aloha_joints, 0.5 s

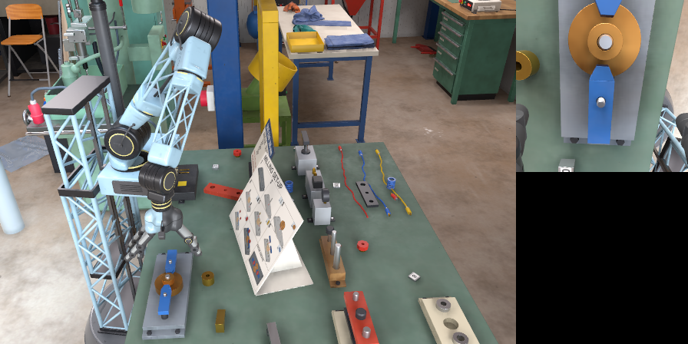R joints -1 36 -66 138 56 40 60, 297 -355 102, -1 -2 -100, -98 -20 1, 152, tips 0 -91 177, 30 122 159, 0 91 178, -30 123 159. Torso joints 558. Base. Camera 765 -1430 1103, -13 84 -53, 99 14 -2
[-0.012, 0.629, -1.160, 2.404, 0.969, 0.695, 1.040, 1.00, 0.000, -0.091, 0.177, 0.030, 0.122, 0.159, 0.000, 0.091, 0.178, -0.030, 0.123, 0.159, 0.558, 0.000, 0.000, 0.000]

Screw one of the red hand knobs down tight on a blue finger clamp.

[-0.146, 0.583, -1.229, 2.351, 0.840, 0.752, 1.077, 0.89, 0.000, -0.079, 0.175, 0.030, 0.124, 0.157, 0.000, 0.077, 0.178, -0.030, 0.125, 0.157, 0.558, 0.000, 0.000, 0.000]
